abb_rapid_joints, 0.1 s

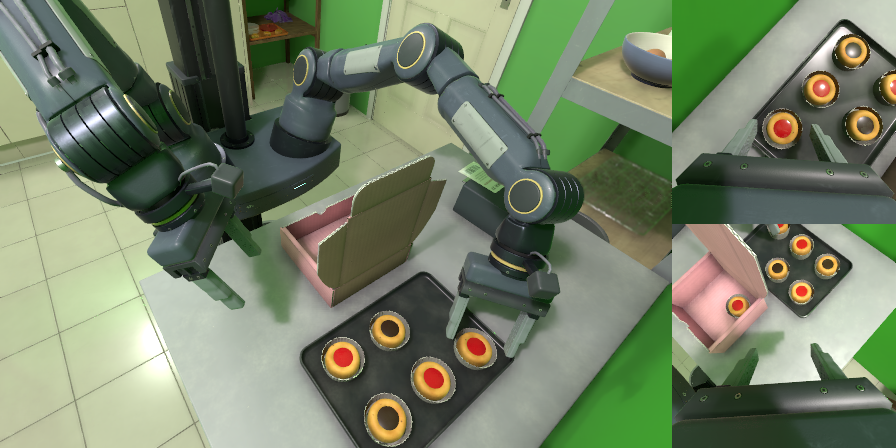R joints 18 10 15 105 0 47 -54, 471 -225 130, 32 34 -88, 73 -69 0, 75. L joints -10 66 8 38 -10 62 -42, 715 25 46, 24 -35 -91, -82 -57 0, 75. Torso joints 436. Base. Camera 750 -317 524, -51 46 -72, 61 79 7
T_ROB_R: MoveAbsJ [18.5,9.5,14.9,105.3,-0.3,46.6,-54.1], vmax, fine, tool0;
T_ROB_R: g_MoveTo 75.0;
T_ROB_L: MoveAbsJ [-9.6,66.2,7.5,37.7,-9.8,62.5,-42.3], vmax, fine, tool0;
T_ROB_L: g_MoveTo 75.3;
Set_torso [436.3];
Set_base [0.0,0.0,0.0];

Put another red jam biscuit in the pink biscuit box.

T_ROB_L: MoveAbsJ [-8.9,67.2,7.5,39.0,-9.8,60.2,-42.8], vmax, fine, tool0;
Set_base [0.1,-0.1,0.0];
